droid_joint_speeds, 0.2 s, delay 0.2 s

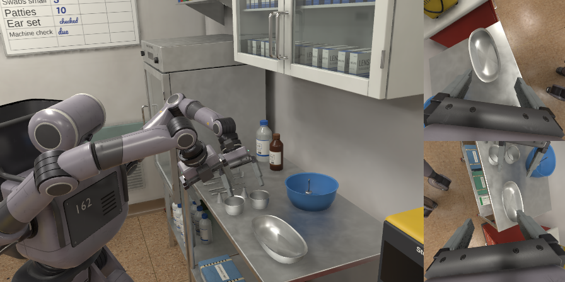R joints 132 -3 -122 47 -22 75 -94, 522 57 1114, 11 46 -88, 69 60 40, 94. L joints -34 132 40 97 -53 48 -48, 532 254 1027, 47 -35 -81, -88 -29 -38, 94. Torso joints 273. Camera 937 -738 1558, -43 84 -33, 90 44 -6

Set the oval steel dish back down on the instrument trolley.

done
